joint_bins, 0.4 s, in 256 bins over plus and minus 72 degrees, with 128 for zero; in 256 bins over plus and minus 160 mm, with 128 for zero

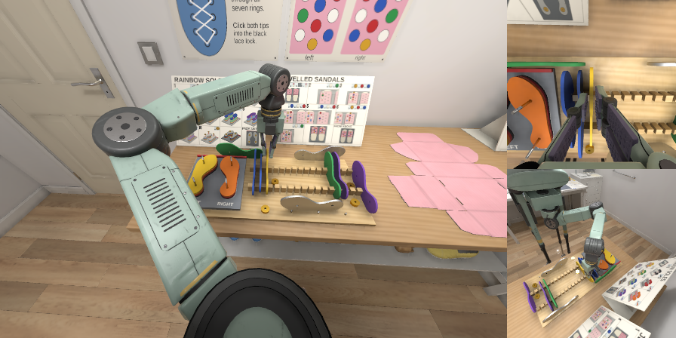R joints -48 111 85 96 68 93 -49, 733 -24 98, -1 0 -100, 0 -100 0, 12. Torso joints 584. Base. Head 3 45. Camera 237 4 496, 71 4 -71, 5 -100 0

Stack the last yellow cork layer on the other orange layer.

128 127 130 129 129 126 127 26 128 128 128 128 128 128
